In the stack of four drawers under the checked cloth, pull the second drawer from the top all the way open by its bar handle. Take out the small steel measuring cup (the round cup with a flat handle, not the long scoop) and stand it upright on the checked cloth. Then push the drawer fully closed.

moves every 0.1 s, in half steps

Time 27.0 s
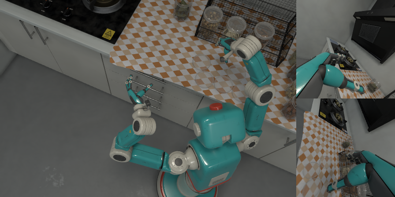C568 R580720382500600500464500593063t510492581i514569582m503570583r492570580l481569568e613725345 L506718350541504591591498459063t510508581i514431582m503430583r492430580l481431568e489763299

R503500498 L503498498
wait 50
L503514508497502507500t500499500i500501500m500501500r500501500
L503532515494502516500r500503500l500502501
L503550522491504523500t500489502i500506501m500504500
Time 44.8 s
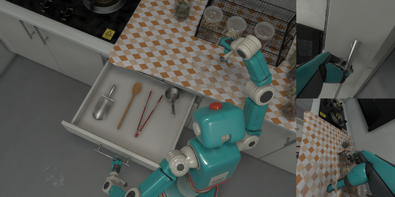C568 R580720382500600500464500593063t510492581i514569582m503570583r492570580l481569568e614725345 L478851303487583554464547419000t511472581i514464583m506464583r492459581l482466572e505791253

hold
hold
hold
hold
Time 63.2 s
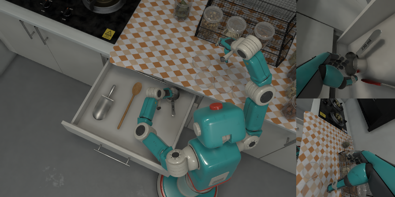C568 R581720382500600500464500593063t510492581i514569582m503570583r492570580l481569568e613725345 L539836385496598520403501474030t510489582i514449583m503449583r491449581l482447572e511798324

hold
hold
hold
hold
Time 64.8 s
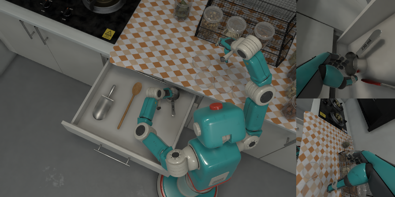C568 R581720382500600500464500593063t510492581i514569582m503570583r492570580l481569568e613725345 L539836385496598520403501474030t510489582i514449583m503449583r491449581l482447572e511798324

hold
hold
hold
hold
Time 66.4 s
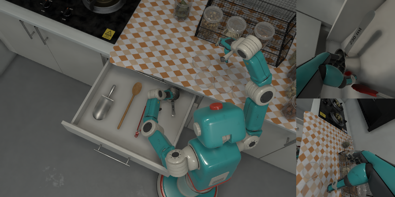C568 R581720382500600500464500593063t510492581i514569582m503570583r492570580l481569568e613725345 L541848388496598521403501476023t510486582i514453583m503453583r491453581l482451572e520801328

Lt500495500i500506500m500506500r500506500l500505500
Lt500496500i500506500m500506500r500506500l500505500
Lt500496500i500506500m500506500r500506500l500505500
Lt500496500i500506500m500506500r500506500l500505500
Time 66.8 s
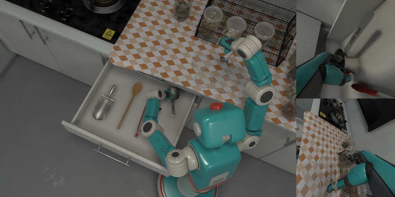C568 R581720382500600500464500593063t510492581i514569582m503570583r492570580l481569568e613725345 L541848388496598521403501476011t510481582i514460583m503460583r491460581l482457572e520801328

Lt500495500i500506500m500506500r500506500l500505500
Lt500495500i500507499m500506499r500506499l500505500
Lt500495500m500505499l500505500
Lt500494498i499505498m500501499r500506500l500509500
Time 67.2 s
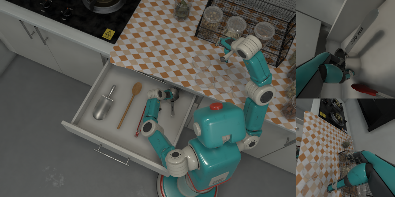C568 R581720382500600500464500593063t510492581i514569582m503570583r492570580l481569568e613725345 L541848388496598521403501476002t510477583i514465583m503467583r491467580l482463572e520801328

Lt502485493i499509496m500502498
Lt503477488i498512494m500504497r501504498
Lt502480490m500503498r502505498l501502499
L501494494t500481491
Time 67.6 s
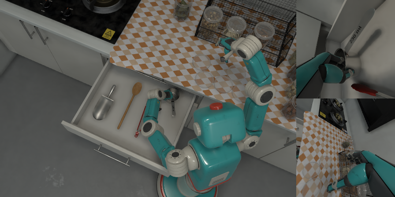C568 R581720382500600500464500593063t510492581i514569582m503570583r492570580l481569568e613725345 L541848388496598521403501476000t512476582i516466583m503469581r492470580l483469572e520801328

L502482492r501503499l499500500
L501468487i496511495
L497458475
L496456462t499479490r501504498
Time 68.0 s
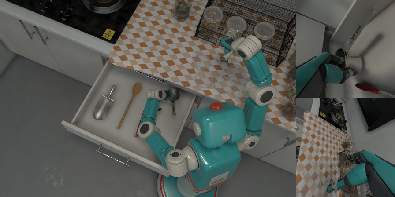C568 R581720382500600500464500593063t510492581i514569582m503570583r492570580l481569568e613725345 L541843386495598521403501476000t512476582i517466583m503469580r492469581l482468573e515801325

L497462461t499477488i496513494l500501499
L499470467t499475486i496515492m500502499r501505497
L501482480t500474485
Lt500476486m501503499
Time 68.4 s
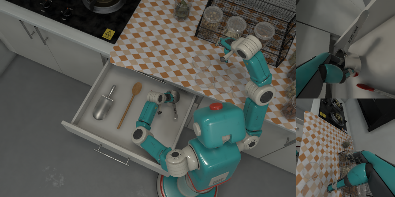C568 R580720382500600500464500593063t510492581i514569582m503570583r492570580l481569568e613725345 L540837379495598521403501476000t512474581i513466583m502469581r492470580l482469572e509800320

Lt499476486
hold
hold
hold
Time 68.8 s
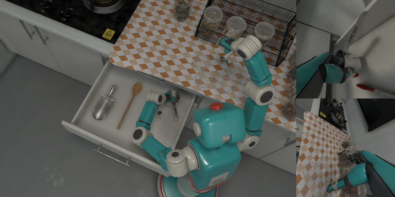C568 R580720382500600500464500593063t510492581i514569582m503570583r492570580l481569568e613725345 L540837379496598521403501476000t512474581i513466583m504469581r492471580l482469572e509800320

hold
Lt498477487m499503498
hold
hold
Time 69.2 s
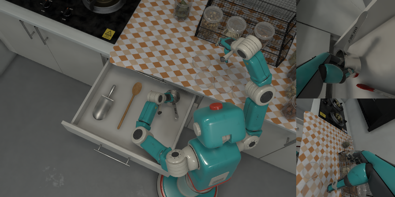C568 R580720382500600500464500593063t510492581i514569582m503570583r492570580l481569568e613725345 L540837379496598521403501476000t512474581i513466583m503469581r492471580l482469572e509800320

hold
hold
hold
Lt497477487m501504498
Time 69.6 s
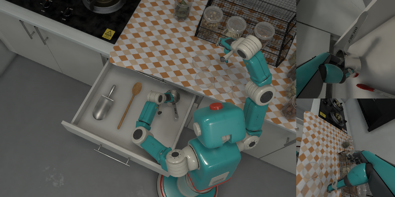C568 R580720382500600500464500593063t510492581i514569582m503570583r492570580l481569568e613725345 L540837379496598521403501476000t512474581i513466583m503469581r492471580l482469572e509800320

hold
hold
hold
hold
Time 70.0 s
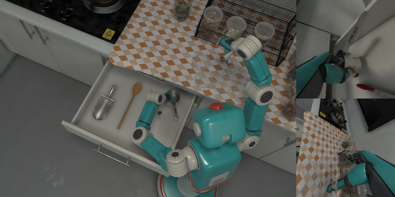C568 R580720382500600500464500593063t510492581i514569582m503570583r492570580l481569568e613725345 L540837379496598521403501476000t512475581i513466583m505469581r492471580l482469572e509800320

hold
hold
hold
Lt496477487i499514493r501505497
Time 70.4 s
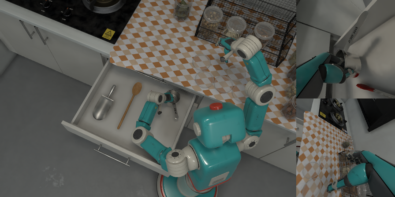C568 R580720382500600500464500593063t510492581i514569582m503570583r492570580l481569568e613725345 L540837379496598521403501476000t512475581i513466583m505469581r492471580l482469572e509800320

hold
hold
hold
Lt495477487r503506497
